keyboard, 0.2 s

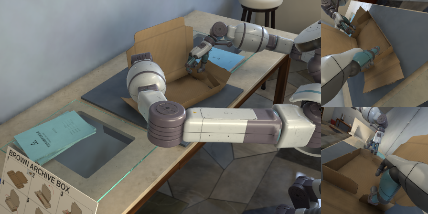R 129 1024 1703, -27 94 -20, -75 -34 -57, 24, tips 24 27 133, 25 89 135, 9 55 93. L -119 1005 1443, -45 89 4, -63 -29 -72, 0, tips 84 -118 99, 33 -101 130, 7 -105 137. Base. Camera 1102, -2 59 81, 100 4 0

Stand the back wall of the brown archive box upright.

L> a7 f10 w8
